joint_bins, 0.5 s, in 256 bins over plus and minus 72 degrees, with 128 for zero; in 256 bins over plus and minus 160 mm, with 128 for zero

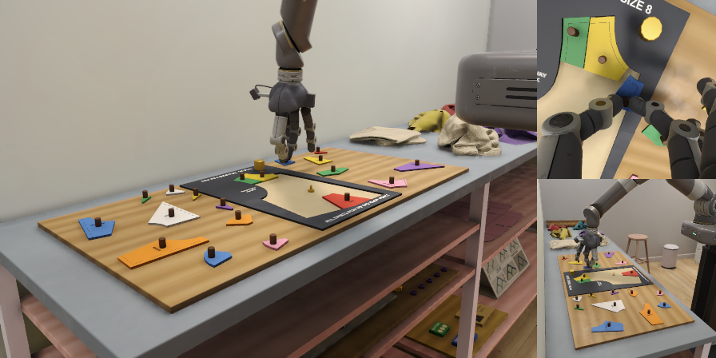R joints -18 59 -33 84 28 51 21, 718 -38 77, 11 0 -99, 43 -90 5, 6, tips 0 -17 175, 30 95 176, 0 12 178, -30 94 176. Torso joints 808. Base. Camera -153 670 315, 77 -58 -26, -60 -80 -3

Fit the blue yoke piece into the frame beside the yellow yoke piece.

129 132 130 127 131 124 128 0 128 128 128 128 128 128 128 128 128 128 128 128 128 128 128 128
